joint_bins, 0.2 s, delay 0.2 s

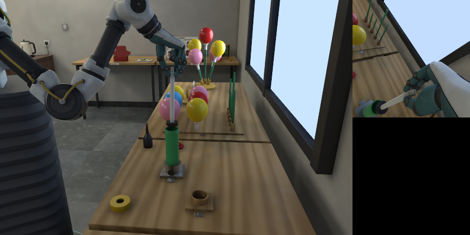R joints 34 26 115 27 -107 11, 515 -332 362, 5 0 -100, 100 0 5, 5, tips 15 37 124, 24 56 125, 6 57 125, -10 43 56, -22 42 51. Torso joints 427. Base. Camera 176 -1103 524, 39 85 -35, 91 -42 -2

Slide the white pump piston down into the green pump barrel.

128 127 128 127 128 128 0 128 128 128 128 128 128 128 128 128 128 128 128 128 128 128 128 128 128 128
